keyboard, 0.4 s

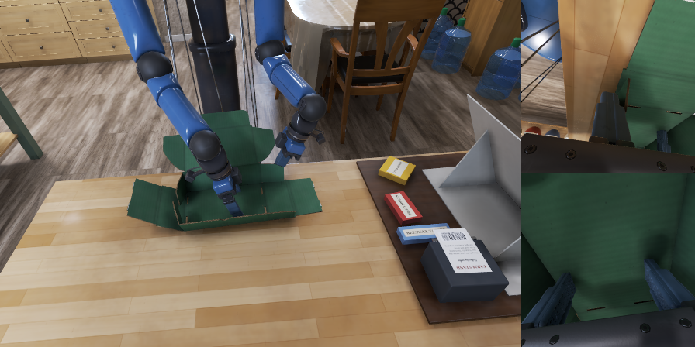R -101 688 633, 26 97 3, -12 0 99, 90. L 25 658 746, -43 90 -7, 12 -1 -99, 0. Base. Camera 705, -3 67 74, 100 4 0

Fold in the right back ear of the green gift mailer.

L> a8 r10 s48
